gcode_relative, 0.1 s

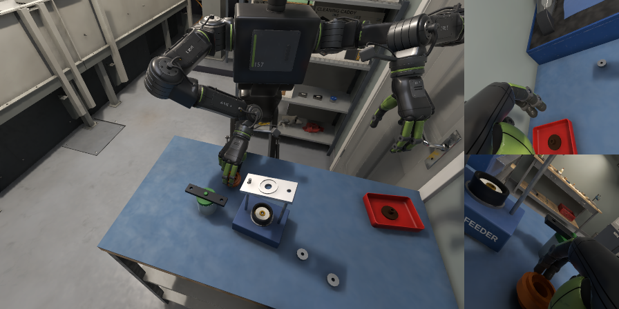R 458 -138 29, 30 -13 -94, 85 -41 33, 45, tips 15 16 124, 24 76 126, 6 76 125, -10 42 56, -22 42 51. L 500 236 273, -1 0 -100, -98 -20 1, 74, tips 15 -2 124, 24 -91 126, 7 -91 126, -10 -40 66, -21 -39 59. Base. Camera 908 -154 639, -67 2 -74, 0 100 2

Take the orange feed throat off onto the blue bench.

T1 G91 G1 X-0.2 Y0.5 Z-2.8 A0.0 B0.0 C0.0 S30.1
T2 G91 G1 X0.0 Y0.0 Z0.0 A0.0 B0.0 C0.0 S73.8
